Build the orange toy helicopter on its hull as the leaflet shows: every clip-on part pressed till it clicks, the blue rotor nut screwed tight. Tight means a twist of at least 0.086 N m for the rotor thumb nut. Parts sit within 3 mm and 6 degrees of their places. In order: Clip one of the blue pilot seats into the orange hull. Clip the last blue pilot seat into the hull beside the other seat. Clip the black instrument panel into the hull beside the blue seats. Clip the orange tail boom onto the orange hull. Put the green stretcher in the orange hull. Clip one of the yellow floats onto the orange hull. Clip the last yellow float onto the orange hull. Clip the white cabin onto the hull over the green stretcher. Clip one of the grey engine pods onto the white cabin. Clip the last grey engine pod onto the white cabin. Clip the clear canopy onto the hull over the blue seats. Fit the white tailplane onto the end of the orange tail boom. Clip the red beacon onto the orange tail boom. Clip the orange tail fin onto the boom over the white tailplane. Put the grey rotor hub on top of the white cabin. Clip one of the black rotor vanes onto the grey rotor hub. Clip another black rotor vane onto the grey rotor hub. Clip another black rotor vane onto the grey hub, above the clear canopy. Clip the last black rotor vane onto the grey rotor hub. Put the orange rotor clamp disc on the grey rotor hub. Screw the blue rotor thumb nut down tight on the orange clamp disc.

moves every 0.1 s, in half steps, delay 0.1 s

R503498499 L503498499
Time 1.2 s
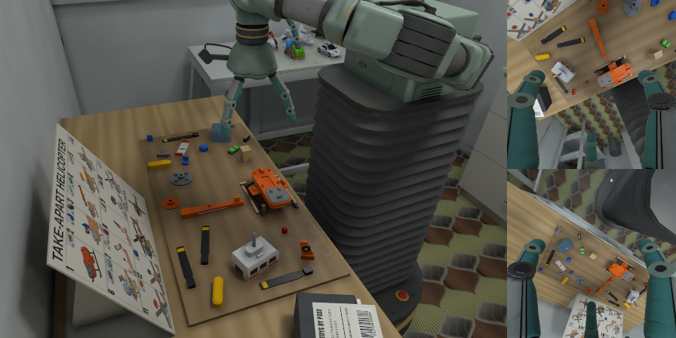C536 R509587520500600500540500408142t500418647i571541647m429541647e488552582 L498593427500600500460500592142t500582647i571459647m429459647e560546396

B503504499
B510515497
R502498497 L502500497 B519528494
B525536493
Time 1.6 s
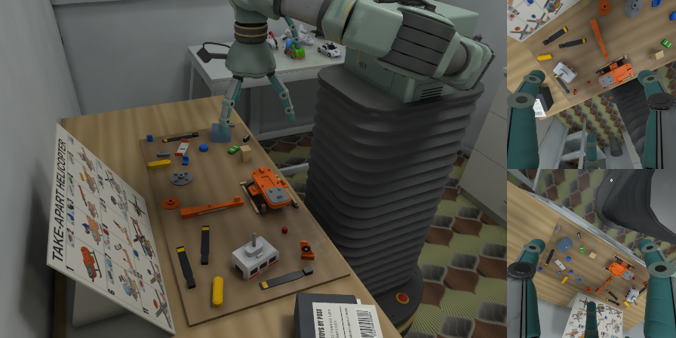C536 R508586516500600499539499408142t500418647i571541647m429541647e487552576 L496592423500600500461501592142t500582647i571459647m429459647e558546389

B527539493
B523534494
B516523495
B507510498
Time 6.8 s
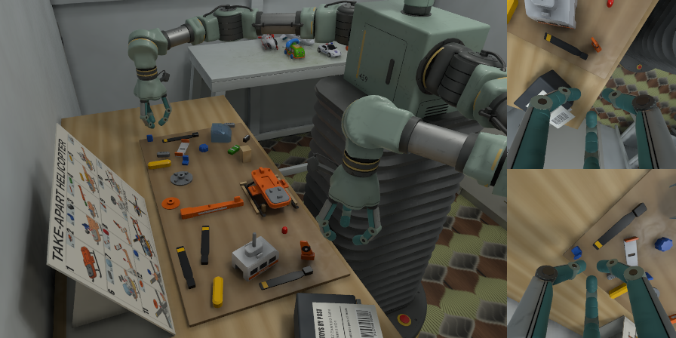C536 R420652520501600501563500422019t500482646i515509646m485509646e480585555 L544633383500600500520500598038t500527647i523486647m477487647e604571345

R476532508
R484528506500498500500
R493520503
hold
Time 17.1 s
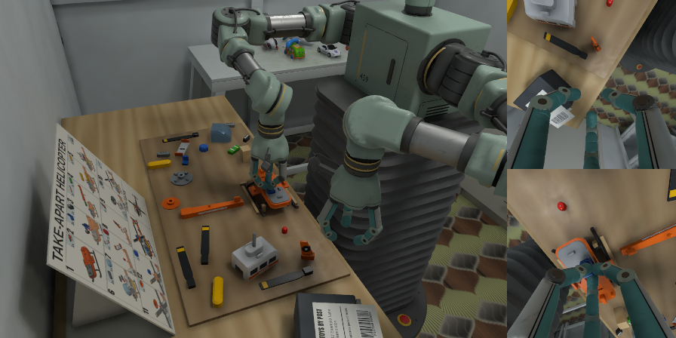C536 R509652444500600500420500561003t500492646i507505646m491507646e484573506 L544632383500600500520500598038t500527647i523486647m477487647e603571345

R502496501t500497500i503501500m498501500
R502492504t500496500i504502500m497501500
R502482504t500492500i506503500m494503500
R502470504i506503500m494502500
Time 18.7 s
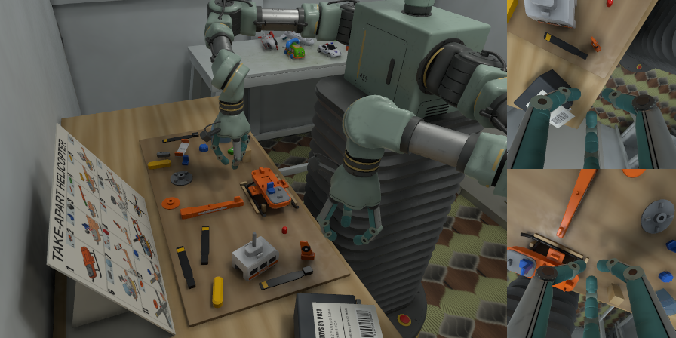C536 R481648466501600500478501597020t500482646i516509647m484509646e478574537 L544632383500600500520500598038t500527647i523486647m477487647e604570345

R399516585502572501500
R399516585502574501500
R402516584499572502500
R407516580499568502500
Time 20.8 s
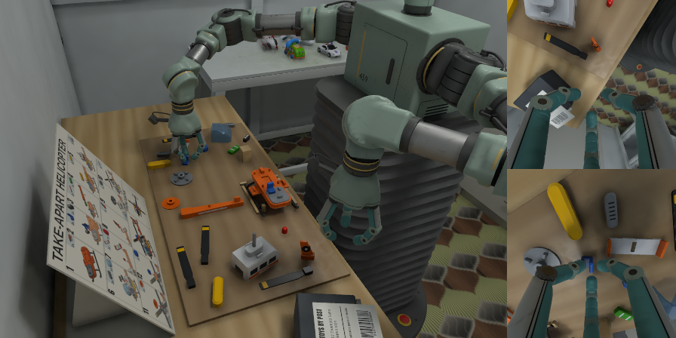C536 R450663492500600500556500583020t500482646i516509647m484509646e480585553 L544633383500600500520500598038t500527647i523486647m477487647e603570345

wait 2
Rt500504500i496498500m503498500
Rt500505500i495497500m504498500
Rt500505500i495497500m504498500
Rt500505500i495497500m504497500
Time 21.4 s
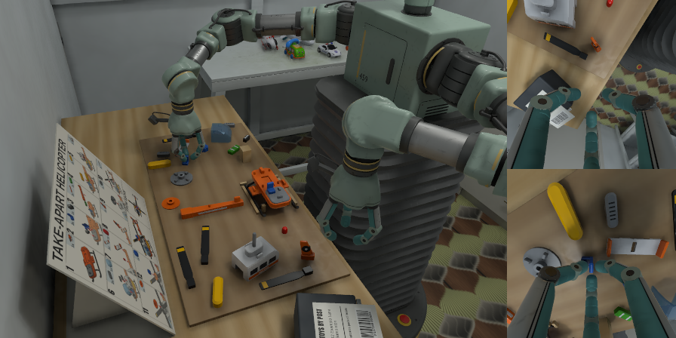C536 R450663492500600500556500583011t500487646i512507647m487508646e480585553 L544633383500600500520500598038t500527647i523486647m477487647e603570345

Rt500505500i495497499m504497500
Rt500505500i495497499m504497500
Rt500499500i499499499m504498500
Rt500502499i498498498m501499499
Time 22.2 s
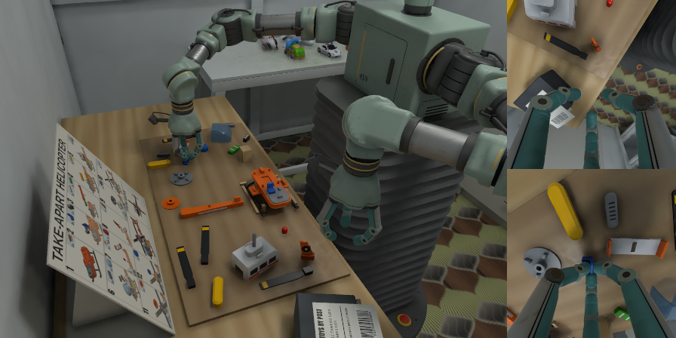C536 R450663492500600500556500583003t500491647i509506647m492505646e480585553 L544633383500600500520500598038t500527647i523486647m477487647e603570345

Rt500504498i494495497m504498498
R504492501
R508482498
R522470488500496500500
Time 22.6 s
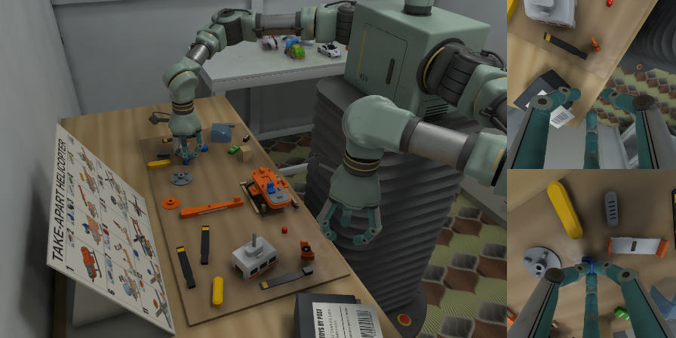C536 R450662492500600500556500583004t500490647i509506647m492505646e480584553 L544633383500600500520500598038t500527647i523486647m477487647e603570345

R542466475500492500500
R568462458500488500500
R589462444500484500500
R602458435500480500500
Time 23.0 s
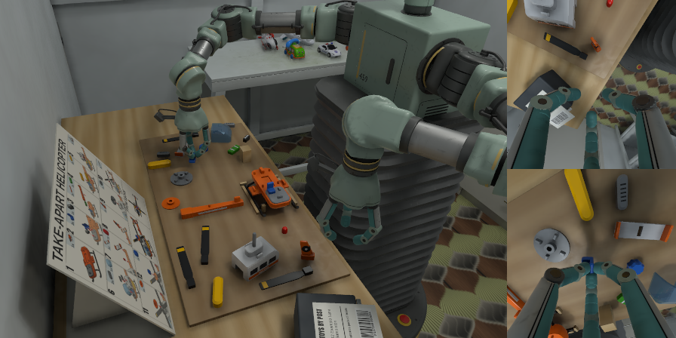C536 R459657486500600500552500586004t500490647i509506647m492505646e480581552 L544633383500600500520500598038t500527647i523486647m477487647e603570345

R610458431500478500500
R612458430500478500500
R614458431500480500500
R614456431500480500500
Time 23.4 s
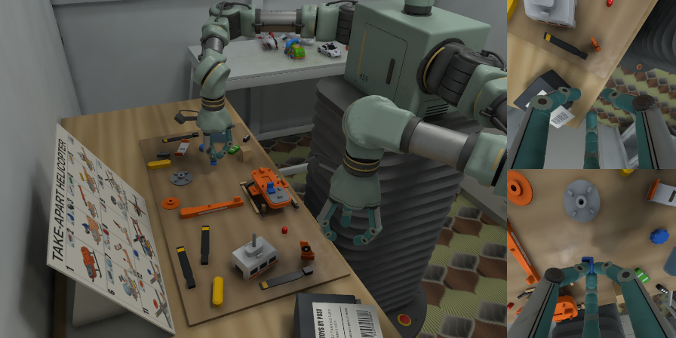C536 R477650474499600500541501591004t500490647i509506647m492505646e479578543 L544633383500600500520500598038t500527647i523486647m477487647e603570345

R614458431500480500500
R614456428500478500500
R612458430500478500500
R614460431500478500500
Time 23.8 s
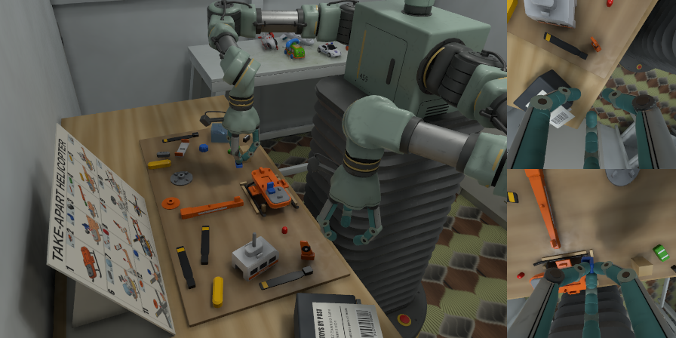C536 R495644462499600500529500596004t500490647i509506647m492505646e479574529 L544633383500600500520500598038t500527647i523486647m477487647e603570345

R614466431500478500500
R608486434500480500500t500505498i494494496m503498498
R591516445500482500500
R567540460500488500500
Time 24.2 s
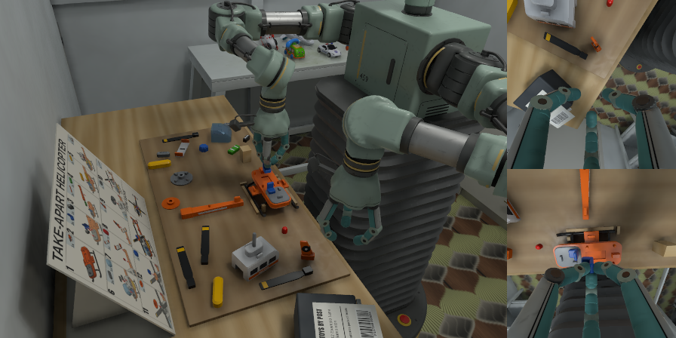C536 R513641450498600500518500598004t500490647i509505647m492505646e482573512 L544633383500600500520500598038t500527647i523486647m477487647e603570345

R538552479
R517546492
hold
hold
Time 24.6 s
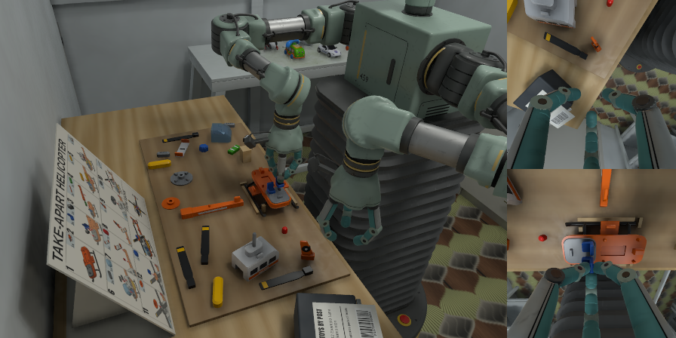C536 R517649447498600500515500599004t500490647i509505647m492505646e483578507 L544633383500600500520500598038t500527647i523486647m477487647e603570345

R502502504t500506497
hold
Rm504498498
R501498503i493494496
hold
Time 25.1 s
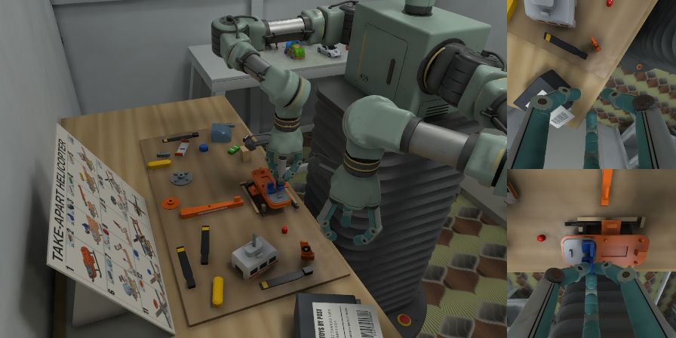C536 R517649447498600500515500599004t500490647i509505647m492505646e483579507 L544633383500600500520500598038t500527647i523486647m477487647e603570345

R499500502497500501500
R499506502i493493496
R501510503
Ri493493495
R501504503m505497498
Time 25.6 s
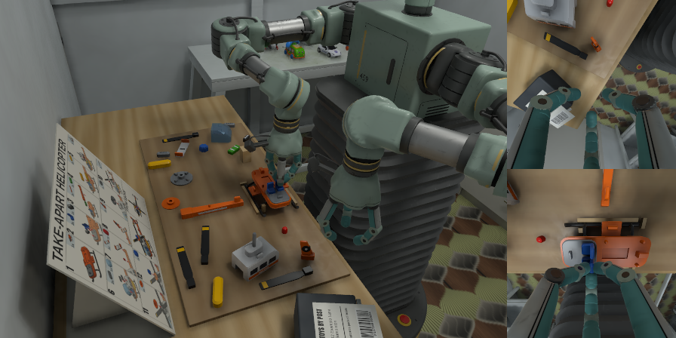C536 R517651447498600499515501599004t500490647i509505647m492505646e483580507 L544633383500600500520500598038t500527647i523486647m477487647e603570345

hold
Rt500507497
hold
hold
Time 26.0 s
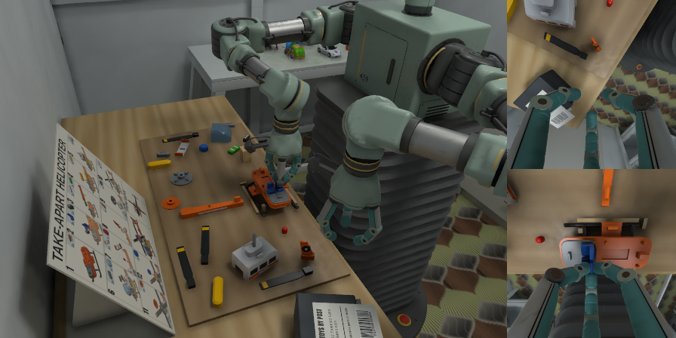C536 R517651447498600499515501599003t500490647i509505647m492504646e483580507 L544633383500600500520500598038t500527647i523486647m477487647e603570345

R501504503
R501510503
R502512504
hold
hold
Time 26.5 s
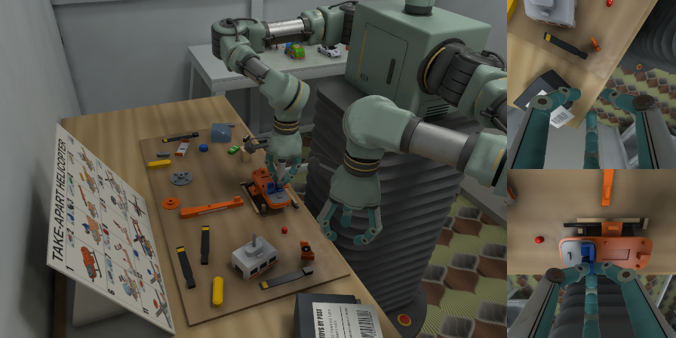C536 R517652447498600499515502599003t500491647i509505647m492505646e483580508 L544632383500600500520500598038t500527647i523486647m477487647e603570345

hold
R502502501t500503499i496496498m502499499
R502498501t500499500i500500501m501500500
Rt500498500i501501500m499501500
R501498503t500497500i502501500m497501500
R501492503t500496500i503501499m496502500
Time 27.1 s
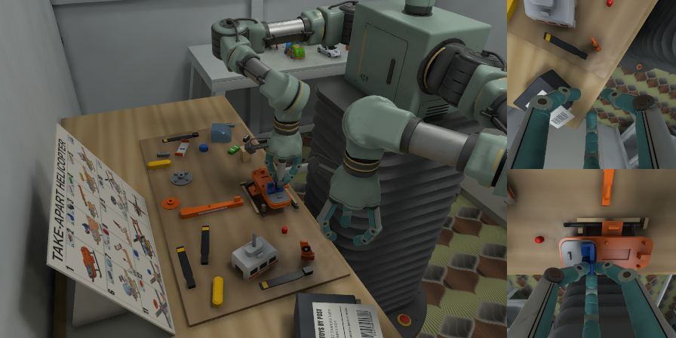C536 R517652447498600499515501599007t500488647i510507647m491505646e483580507 L544633383500600500520500598038t500527647i523486647m477487647e603570345

R502482504t500493500i507503500m493504500
R502470504t500492500i507503500m493504500
R501462506
R497460515500496500500
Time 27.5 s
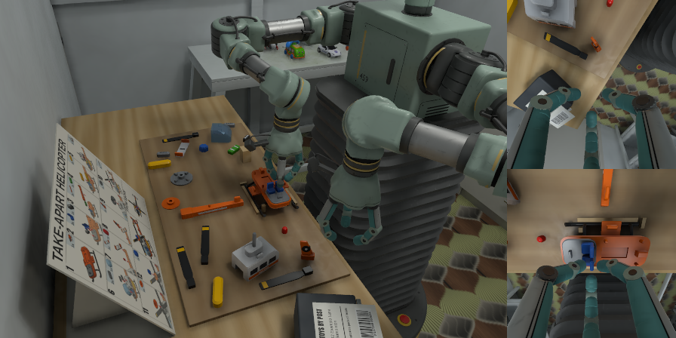C536 R517648447498600499515501599022t500480647i517510647m484509646e483578508 L544633383500600500520500598038t500527647i523486647m477487647e603570345

R494466532500492500500
R484482561500486500500
R476498587500478500500
R469512613501472498500
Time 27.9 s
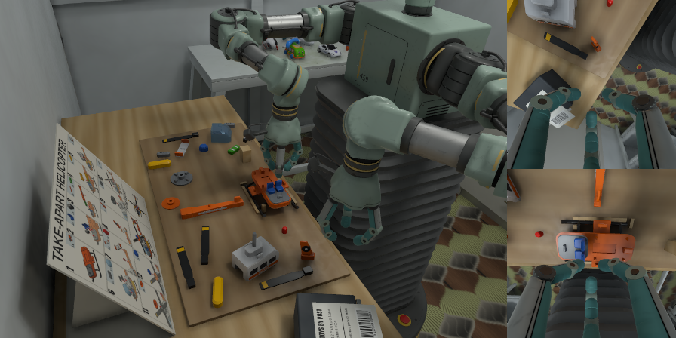C536 R515645455498600499509501600025t500479647i518510647m483510646e481575516 L544633383500600500520500598038t500527647i523486647m477487647e603570345

R465516627501468498500
R464520636501466498500
R464520636501466498500
R465520637501466498500
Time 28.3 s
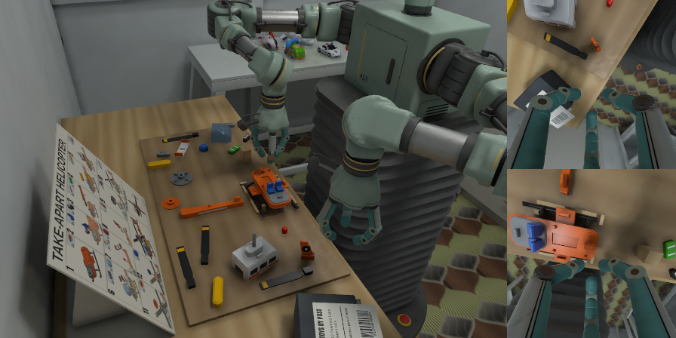C536 R509648476499600499490501599025t500479647i518510647m483510646e478574538 L544633383500600500520500598038t500527647i523486647m477487647e603570345

R464520636500466500500
R463520638502466501500
R463522638502466501500
R463520638503466499500
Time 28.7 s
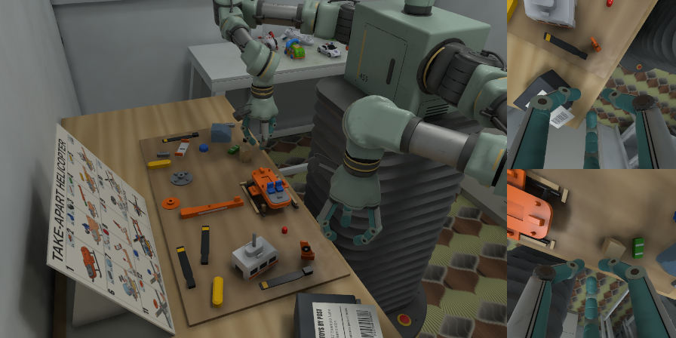C536 R503652498499600499471501596025t500479647i518510647m483510646e482573563 L544633383500600500520500598038t500527647i523486647m477487647e604571345

R465520635501466498500
R466520628501468498500
R471520615500470500500
R478524588502478501500
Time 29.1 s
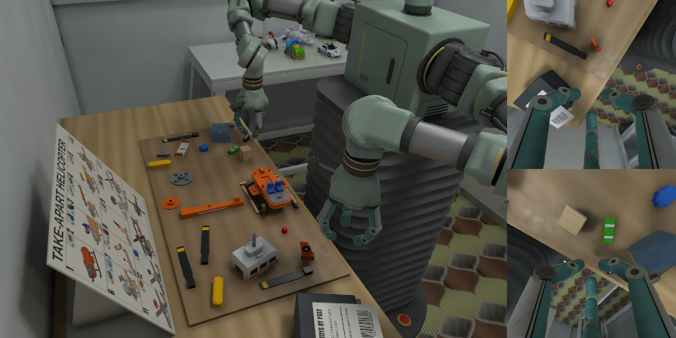C536 R497655520500600499454501589025t500479647i518510647m483510646e493573586 L544632384500600500520500598038t500527647i523486647m477487647e603571345

R485528560502484501500
R491522532
hold
hold
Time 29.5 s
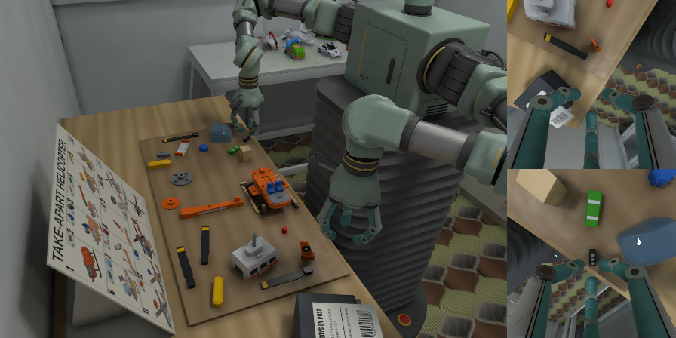C536 R495659527500600500448500585025t500479647i518510647m483510646e497574593 L544632384500600500520500598038t500527647i523486647m477487647e603570345

R502500501
hold
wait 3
R504498498
hold
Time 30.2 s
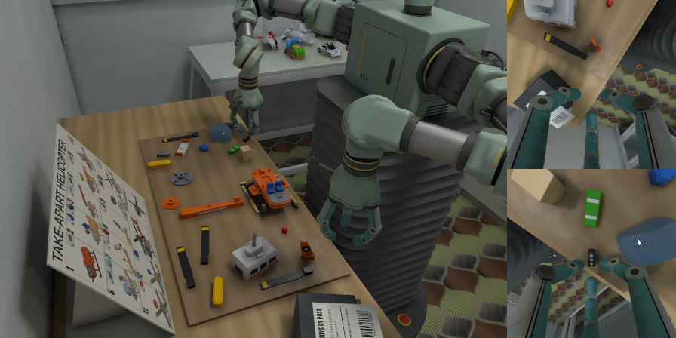C536 R495660527500600500448500585025t500479647i518510647m483510646e497574592 L544632384500600500520500598038t500527647i523486647m477487647e603570345

hold
hold
hold
R499512502500498500500
R499526502500496500500
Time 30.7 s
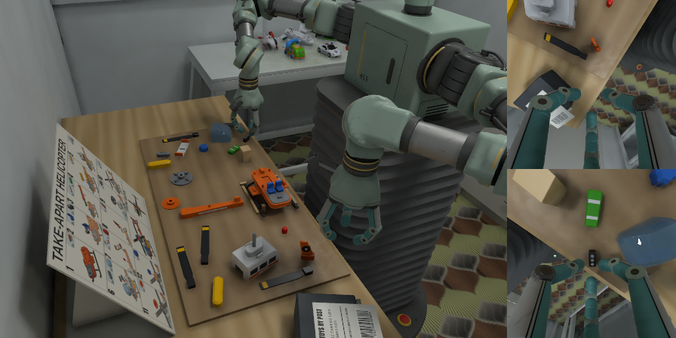C536 R495660527500600500447500585025t500479647i518510647m483510646e497575592 L544632383500600500520500598038t500527647i523486647m477487647e603570345

R499532502
R502528501
R502518501
hold
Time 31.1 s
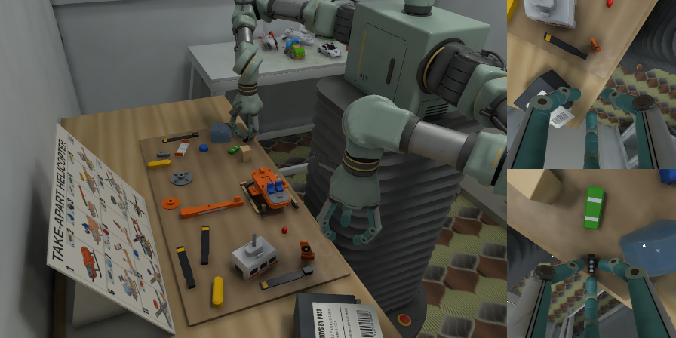C536 R495665527500600500446500584025t500479647i518510647m483510646e496577591 L544633383500600500520500598038t500527647i523486647m477487647e603570345

hold
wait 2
Rt500506500i495497500m504498501
hold
Rt500506500i495497500m505497500
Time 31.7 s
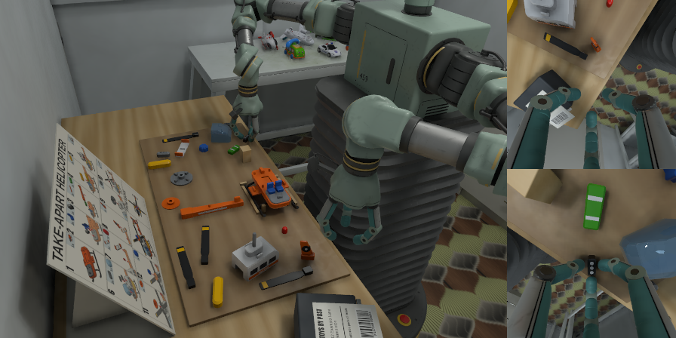C536 R495666527500600500446500584020t500482647i516509647m484509647e496577591 L544632383500600500520500598038t500527647i523486647m477487647e603570345

Rt500506499i495497499m506497499
Rt500501499i499499499m506497499
Rt500503498i495497497m504498497
Rt500507497i491494495m507495495
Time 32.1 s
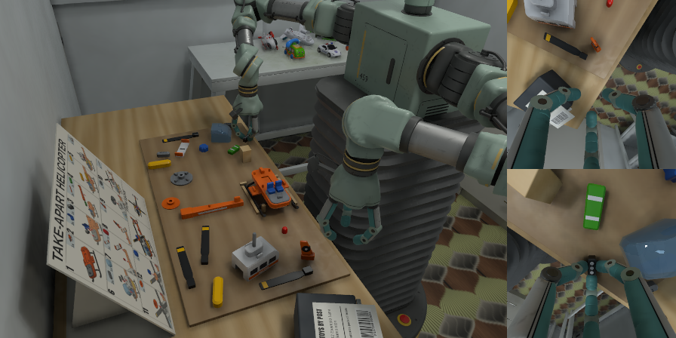C536 R495666527500600500446500584014t500486647i513508647m488507648e496577591 L544632383500600500520500598038t500527647i523486647m477487647e603570345

Rm504497497
Ri493495496
hold
Ri494494496
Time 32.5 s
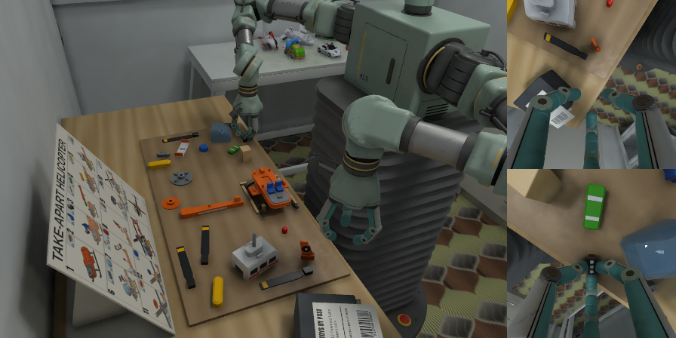C536 R495666527500600500446500584010t500486647i512508646m490506646e496577591 L544632383500600500520500598038t500527647i523486647m477487647e603570345

hold
hold
R502484501
R501468498
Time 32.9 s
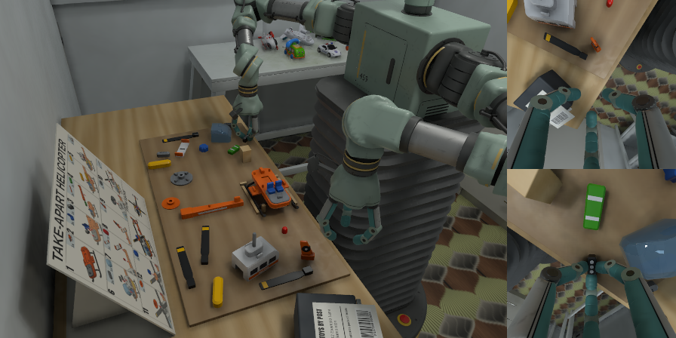C536 R495665527500600500446500584011t500486647i512508646m490506646e496577591 L544632383500600500520500598038t500527647i523486647m477487647e603570345

R505446489499502502500
R510432473500506500500
R519428441500514500500i494493497
R529436409500520500500
